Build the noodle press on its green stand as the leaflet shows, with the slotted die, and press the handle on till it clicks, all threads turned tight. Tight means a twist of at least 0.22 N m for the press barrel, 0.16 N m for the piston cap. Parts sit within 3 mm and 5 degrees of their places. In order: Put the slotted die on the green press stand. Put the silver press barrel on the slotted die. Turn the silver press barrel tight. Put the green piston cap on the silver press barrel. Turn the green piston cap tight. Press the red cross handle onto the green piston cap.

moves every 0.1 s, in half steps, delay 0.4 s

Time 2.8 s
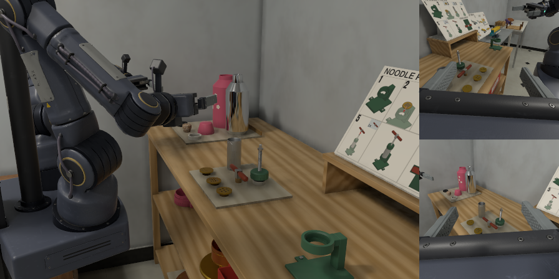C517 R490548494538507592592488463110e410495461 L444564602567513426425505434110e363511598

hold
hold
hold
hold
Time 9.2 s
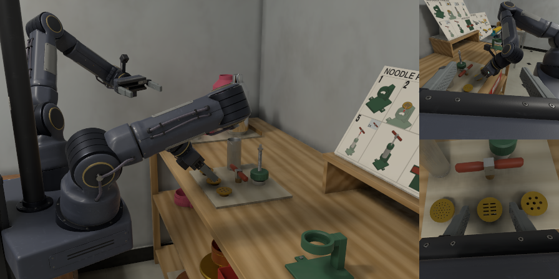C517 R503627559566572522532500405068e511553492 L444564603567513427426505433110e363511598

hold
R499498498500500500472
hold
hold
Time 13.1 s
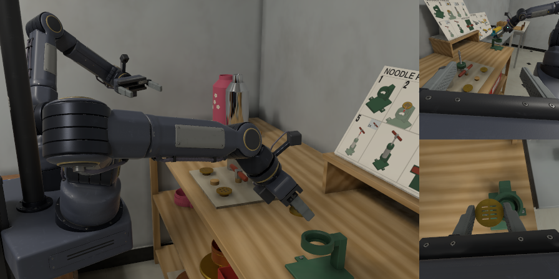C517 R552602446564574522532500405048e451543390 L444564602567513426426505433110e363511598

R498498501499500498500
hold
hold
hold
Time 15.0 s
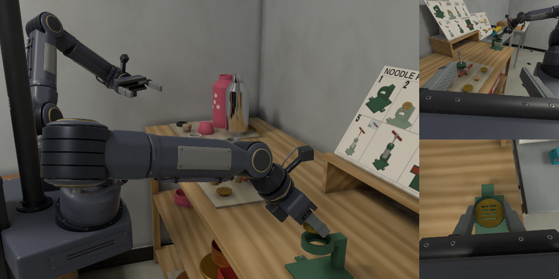C517 R557607442566572522532500405048e453547389 L444564602567513427426505433110e363511598

R498504501500500500514
hold
hold
hold
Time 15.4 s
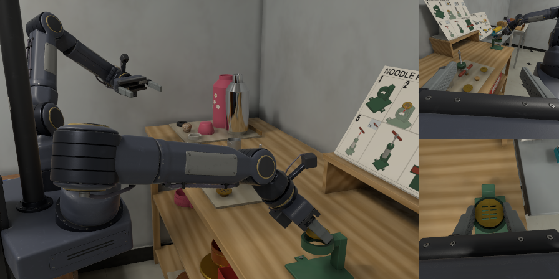C517 R558610442566572522532500405048e455548389 L444564602567513427426505433110e363511598

hold
hold
hold
hold
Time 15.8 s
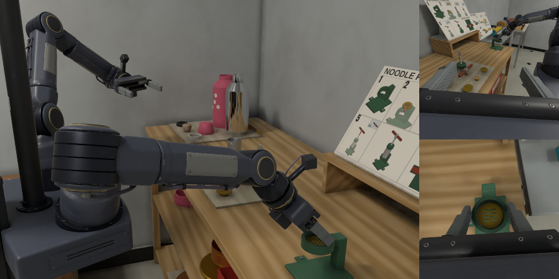C517 R558610442566572522532500405062e456548389 L444564602567513427426505433110e363511598

R497490500
R495480504500500500512
R493466516500498500500e497490503
R490458535500494500500e501484507
R483458558500492500500e509474514
R477462582502490499500e518470519
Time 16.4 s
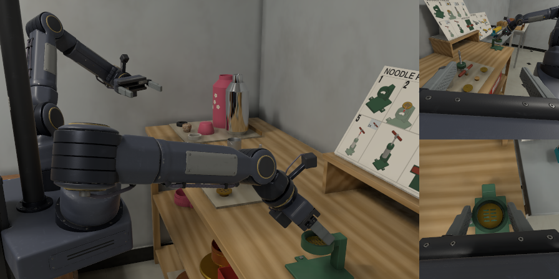C517 R558608443566572522532500405062e455547390 L444564602567513427426505433110e363511598

R471470597502488499500
R471476605500486500500
R469482609500484500500
R467486613502484499500
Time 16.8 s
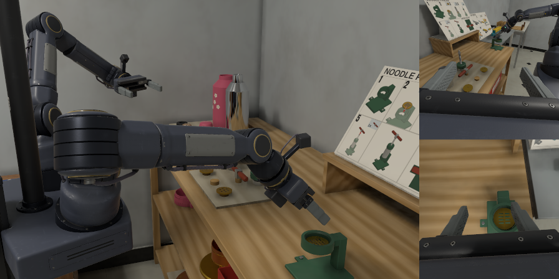C517 R555600455564572526537500407074e457542392 L444564602567513427426506433110e363511598

R467488611502486499500e553480539
R467490613500486500500e560484544
R468492612500486500500e564488548
R467494608502486499500
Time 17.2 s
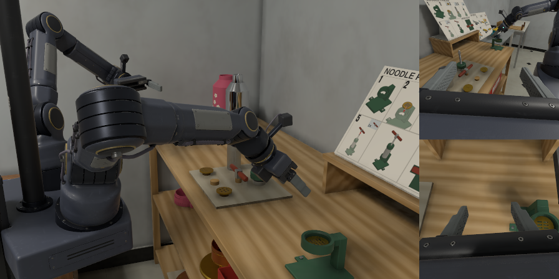C517 R549596479562572533547500412074e466535400 L444564602567513427426505433110e363511598

R466494609503486500500
R467494611501486502500e570504562
R468496612500484500500e572512570
R467498611502484499500e568514576
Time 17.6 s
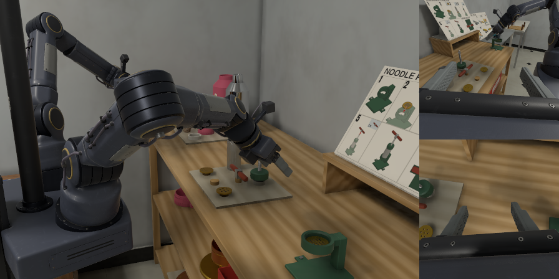C517 R542594503558571539556500417074e479532410 L444564603567513427426505433110e363511598

R464498610502486499500e565518581
R467498611502486499500e562522587
R467500611502486499500e556524592
R467502611500486500500e548524598
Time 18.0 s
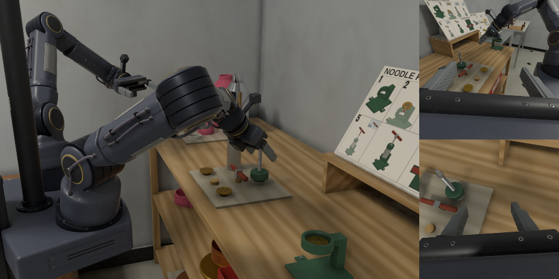C517 R535594528553571546565500424074e495533426 L444564603567513427426505433110e363511598

R466504609500486500500e539526597
R466504612502484499500e532528601
R467508611502484499500e525530599
R468512605502486499500e518532597
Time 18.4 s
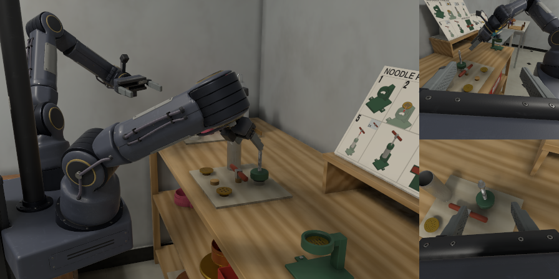C517 R529595552549571551572500431074e507538446 L444564603567513427426505433110e363511598

R470516595502488499500e510530588
R476518577503490500500e505530571
R482516557503492500500
R488510533502494499500
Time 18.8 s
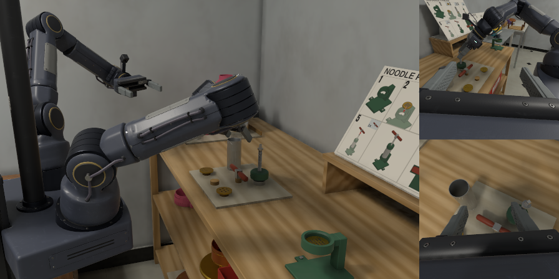C517 R522597577543571556580500439074e512544468 L444564603567513427426505433110e363511598

R495504512
hold
hold
hold
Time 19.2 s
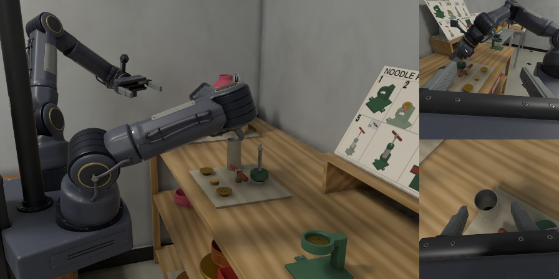C517 R518600590540570559583500444074e513549480 L444564603567513427426505433110e363511598

hold
R500498497
R502498496
hold
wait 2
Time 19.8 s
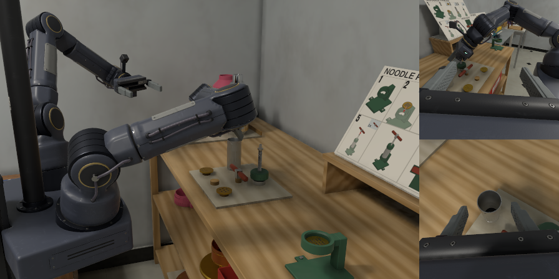C517 R518601590540570559583500445074e513549480 L444564603567513427426505433110e363511598

R501510502
R505524509
R508540516500498500500
R512550521
R515552521
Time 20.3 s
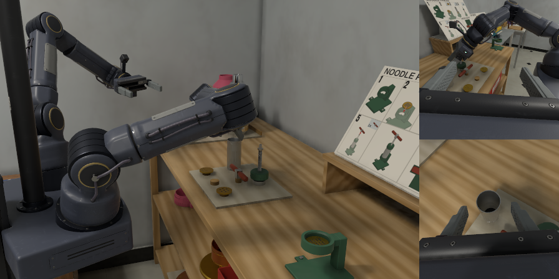C517 R518601590540570560583500445074e513550480 L444564603567513427426505433110e363511598

R511546519
R507534512500500500500e504534515
R505522506e503526510
R504510502
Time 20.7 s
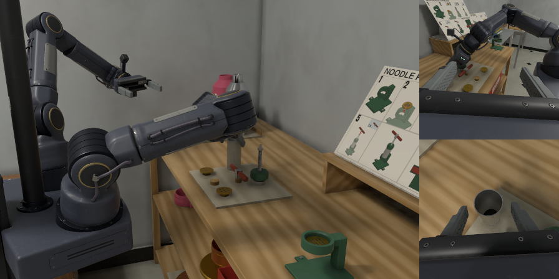C517 R521611594539570560584500445074e514556485 L444564603567513427426505433110e363511598

hold
hold
R499498498500500500467
hold
